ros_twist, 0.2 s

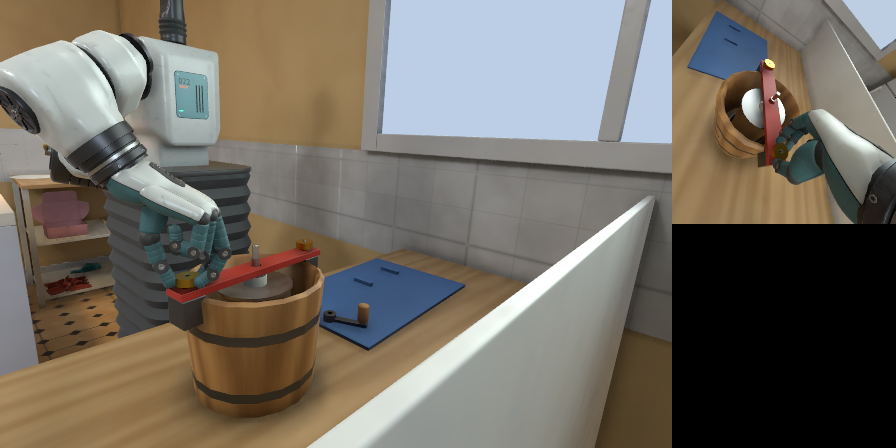R 587 -309 198, -1 0 -100, 46 89 0, 18, tips 14 30 124, 24 64 125, 5 62 125, -10 40 59, -21 39 54. Base. Camera 986 -513 366, -62 75 -23, 76 65 4

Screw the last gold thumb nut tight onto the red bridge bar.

twist: {linear: {x: -0.001, y: 0.000, z: 0.005}, angular: {x: 0.00, y: 0.01, z: -0.40}}
gripper: {position: 0.004}
thumb: {thumb_x: 0.000, thumb_y: 0.000, thumb_z: 0.000}
index: {index_x: 0.000, index_y: 0.000, index_z: 0.000}
middle: {middle_x: 0.000, middle_y: 0.000, middle_z: 0.000}
ring: {ring_x: 0.000, ring_y: 0.004, ring_z: -0.007}
little: {little_x: -0.002, little_y: 0.004, little_z: -0.006}
cmd_vel: {linear: {x: 0.000, y: 0.000}, angular: {z: 0.00}}
